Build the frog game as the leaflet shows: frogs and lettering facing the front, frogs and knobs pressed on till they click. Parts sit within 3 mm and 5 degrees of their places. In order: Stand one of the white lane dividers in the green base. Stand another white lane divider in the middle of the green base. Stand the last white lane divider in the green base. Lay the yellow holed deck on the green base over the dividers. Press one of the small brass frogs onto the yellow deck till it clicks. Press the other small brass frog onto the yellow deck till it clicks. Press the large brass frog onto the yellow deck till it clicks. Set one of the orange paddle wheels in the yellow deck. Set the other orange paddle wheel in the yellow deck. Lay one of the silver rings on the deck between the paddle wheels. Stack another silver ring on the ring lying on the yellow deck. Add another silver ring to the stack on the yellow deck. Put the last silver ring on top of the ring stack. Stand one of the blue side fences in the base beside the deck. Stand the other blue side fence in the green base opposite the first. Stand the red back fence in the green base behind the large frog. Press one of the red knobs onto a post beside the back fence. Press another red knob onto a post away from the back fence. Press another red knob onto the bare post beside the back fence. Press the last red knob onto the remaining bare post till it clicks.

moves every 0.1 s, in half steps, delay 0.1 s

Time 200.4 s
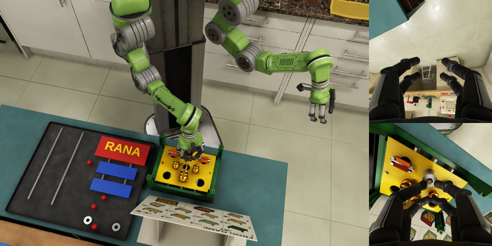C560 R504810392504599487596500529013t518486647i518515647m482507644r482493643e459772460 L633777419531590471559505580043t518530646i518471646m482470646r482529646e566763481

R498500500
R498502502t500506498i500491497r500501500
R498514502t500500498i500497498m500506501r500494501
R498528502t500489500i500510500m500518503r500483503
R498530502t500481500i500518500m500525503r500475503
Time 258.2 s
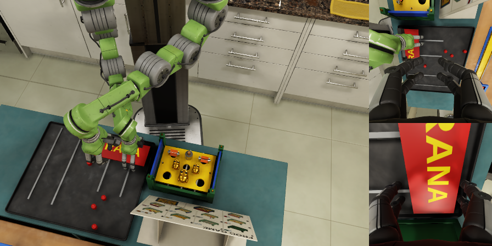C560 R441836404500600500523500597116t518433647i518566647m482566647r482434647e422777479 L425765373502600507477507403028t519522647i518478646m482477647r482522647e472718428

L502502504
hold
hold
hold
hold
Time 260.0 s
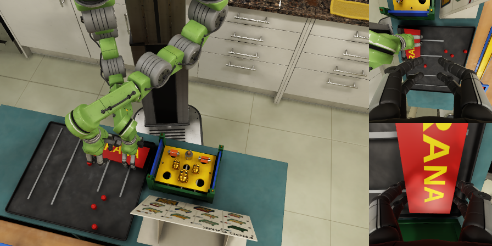C560 R441836404500600500523500597095t519444648i518555647m482553647r482443647e422777479 L426766373501600507477508403028t519522647i518478646m482477647r482522647e472719428

R498478498504488504500t500542495i500439485m500440484r500566483
R493460493511476507500
R486456485522456514500
R482460482530438519500
R480462478534430521500
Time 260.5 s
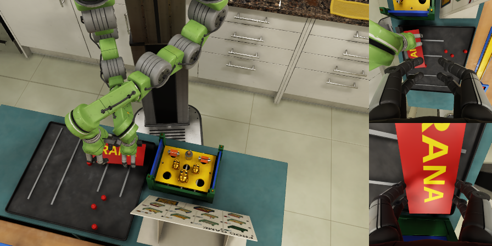C560 R438827402489599513492486599093t519445648i518554647m482553647r482444647e425769468 L426766373501600507477508403028t519522647i518478646m482477647r482522647e472719428

R480462478535428523500
R478462480533428525500
R478462482531426525500
R478462484527426527500e527468471
R478462484521426532500e523494494
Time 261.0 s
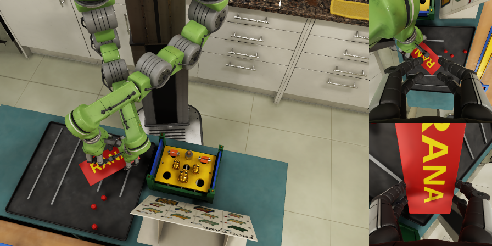C560 R430817396455587522441453566093t519445648i518554647m482553647r482444647e432754455 L426766373501600508477508403028t519522647i518478646m482477647r482522647e472719428

R478464484516426537500e516510516
R476464484510426539500e506522536 Le500498498
R474462487504426540500
R475462489500426540500
R475464489496428541500
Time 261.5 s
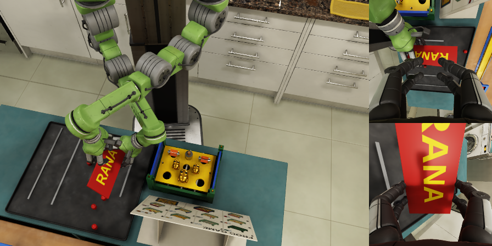C560 R423807390424564485435426515093t519445648i518554647m482553647r482444647e432759466 L426766373501600508477508403028t519522647i518478646m482477647r482522647e472718428

R473466489494428541500
R471466487490428539500
R468464485486428538500
R469464487484428538500
R471466487482430536500
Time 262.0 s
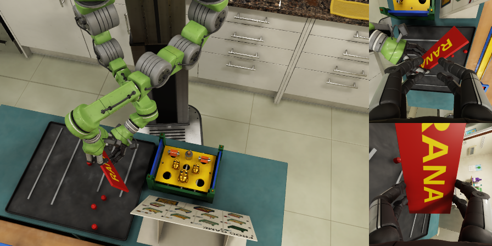C560 R415797384435533431466407488093t519445648i518554647m482553647r482444647e417761492 L426766373501600508477508403028t519522647i518478646m482477647r482522647e472718428

R473470489481434532500
R475472491481442530500
R479478492484450524500
R483484494488460519500
R488488497491474511500
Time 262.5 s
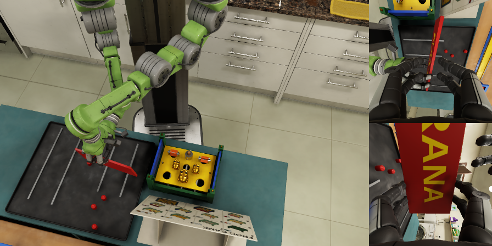C560 R410789381473510404496400491093t519445648i518554647m482553647r482444647e416769516 L426766373501600508477508403028t519522647i518478646m482477647r482522647e472718428

R494494501494490505500
hold
hold
L500502504t500499500m500501500r500499500
L495526509498502496500t500495500i500504500m500505500r500495500
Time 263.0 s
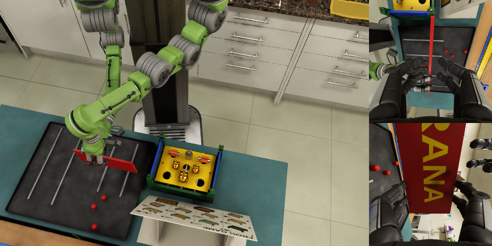C560 R409789380477507403499400493093t519445648i518554647m482553647r482444647e419770517 L426766373501600507477508403028t519522647i518478646m482477647r482522647e472719428

L489550511497504494500t500495500
L491552511t500495500i500504500m500505500r500495500
L497536506498502498500t500495500i500504500m500505500r500495500
L502520504t500495500i500504500m500505500r500495500
L504510504t500495500i500504500m500505500r500495500
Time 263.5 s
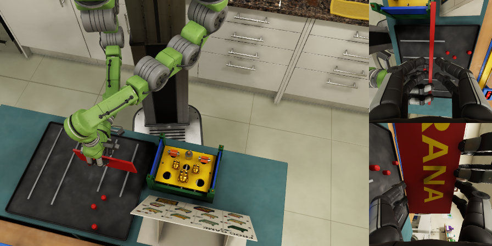C560 R409789380477507403499400493093t519445648i518554647m482553647r482444647e419770517 L424777375505600506475507403014t519514647i518483646m482485647r482515647e470726430

Lt500495500i500504500m500505500r500495500
L502502504t500495500i500504500m500505500r500495500
Lt500499500i500504500m500505500r500495500
Li500504501m500501500r500494500
Li500505500r500499499
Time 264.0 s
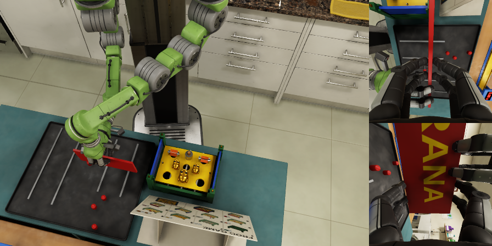C560 R409789380477507403499400493093t519445648i518554647m482553647r482444647e419770517 L424777375505600506475507403006t519511647i518488647m482489647r482510648e470727430

Lt500498500i500501500m500503499r500497499
R502498502t500531498i500453492m500453492r500551492 Lt500486494i500517491m500521490r500480490
Rt500510501i500483501m500484501r500518501 Lt500474485i500532479m500536478r500464477
R502498504t500499500i500501500m500501500r500499500 Lt500468478i500542468m500544466r500455465
Rt500499500i500501500m500501500r500499500 Lt500469479m500543467r500456466
R502498502t500499500i500501500m500501500r500499500 Lt500470480
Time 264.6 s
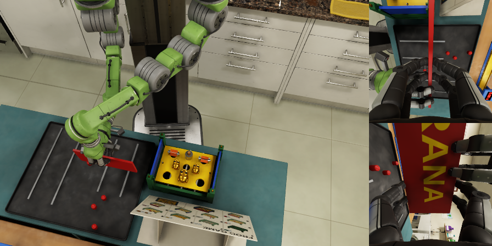C560 R409789381477507403499400493097t519443648i518556647m482554647r482442647e419770517 L424778375505600506475507403001t519508646i518491646m482491646r482508646e470727430

R502498504t500499500i500502500m500502500r500499500 Lr500457467
R505498512t500495499i500504500m500505500r500496500
R510496535i500505500r500496500
R514494559t500498499i500503499 L502494502
R517494567t500501500r500501500 L502470502
